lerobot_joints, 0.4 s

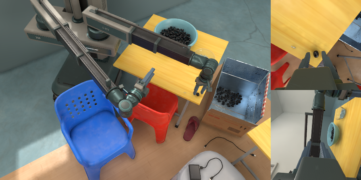R joints -51 216 237 90 -111 0, 358 568 816, -95 30 0, 0 0 -100, 26. L joints 74 132 168 0 -90 130, 246 843 577, 0 0 -100, -40 92 0, 34. Torso joints 327. Camera 1040 642 1693, -54 -12 -84, -25 97 2
{"right_j1.pos": -51.2, "right_j2.pos": 215.9, "right_j3.pos": 236.9, "right_j4.pos": 90.2, "right_j5.pos": -111.2, "right_j6.pos": -0.1, "right_grip.pos": 32, "left_j1.pos": 73.8, "left_j2.pos": 131.7, "left_j3.pos": 167.5, "left_j4.pos": 0.1, "left_j5.pos": -89.8, "left_j6.pos": 129.8, "left_grip.pos": 43, "t1.pos": 327.2}

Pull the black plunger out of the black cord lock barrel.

{"right_j1.pos": -51.2, "right_j2.pos": 215.9, "right_j3.pos": 236.8, "right_j4.pos": 90.3, "right_j5.pos": -111.2, "right_j6.pos": -0.1, "right_grip.pos": 32, "left_j1.pos": 73.8, "left_j2.pos": 131.9, "left_j3.pos": 167.6, "left_j4.pos": 0.1, "left_j5.pos": -89.8, "left_j6.pos": 129.8, "left_grip.pos": 43, "t1.pos": 317.4}
